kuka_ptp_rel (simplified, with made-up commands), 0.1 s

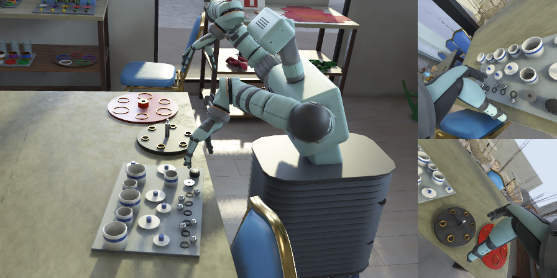R joints 145 70 -69 124 -123 121 -134, 451 -96 273, 0 0 -100, 100 0 0, 81, tips 13 -10 103, 18 89 104, 3 90 105. L joints 144 91 -102 136 118 -116 149, 494 270 138, 0 0 -100, -77 -64 0, 81, tips 13 10 103, 18 -89 104, 3 -90 105. Torso joints 66. Base. Camera 675 1303 765, -17 -86 -48, -99 16 7

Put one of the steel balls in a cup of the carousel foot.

R: PTP_REL {A1 0.02, A2 0.16, A3 -0.04, A4 -0.11, A5 0.03, A6 -0.03, A7 -0.24}
L: PTP_REL {A1 -0.15, A2 0.00, A3 -0.01, A4 0.05, A5 -0.19, A6 0.10, A7 0.02}
L: SET_thumb({thumb_x 0.0, thumb_y -2.0, thumb_z 1.0})
L: SET_index({index_x 0.0, index_y 2.0, index_z 1.0})
L: SET_middle({middle_x 0.0, middle_y 2.0, middle_z 0.0})
